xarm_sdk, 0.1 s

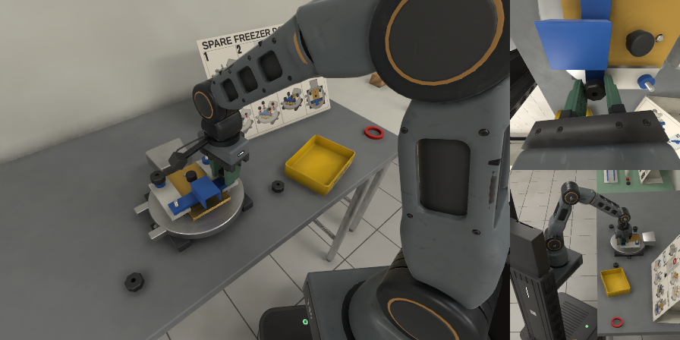R 332 -309 100, 1 0 -100, 70 -71 1, 30. Base. Camera 311 108 529, -8 -70 -71, -100 9 2
arm.set_servo_cartesian([332.3, -308.6, 100.0, 179.6, -0.2, 44.5])
arm.set_gripper_position(274)
base.move(0.0, 0.0, 0.0)

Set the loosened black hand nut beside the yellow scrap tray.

arm.set_servo_cartesian([332.3, -308.6, 102.5, 179.5, 0.3, 74.5])
arm.set_gripper_position(3)
base.move(0.1, 0.0, 0.0)
